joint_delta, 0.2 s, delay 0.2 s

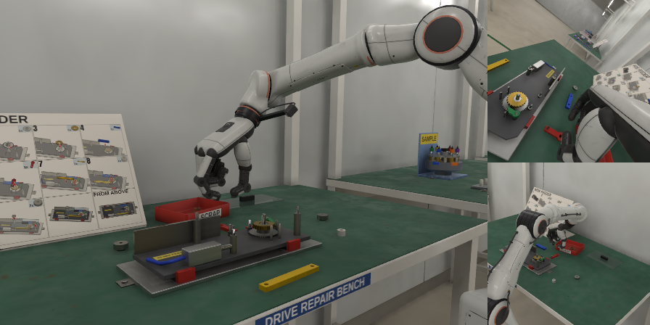R joints -32 40 66 16 81 -110, 563 473 70, -1 0 -100, -28 96 0, 14, tips 24 41 154, 25 91 156, 9 62 105, -14 57 93, -30 56 84. Torso joints 367. Camera -282 726 259, 94 -33 -12, -33 -94 0

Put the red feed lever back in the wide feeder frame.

R502544492521476464499t500501501i499500500m500500501r500500501l500500500
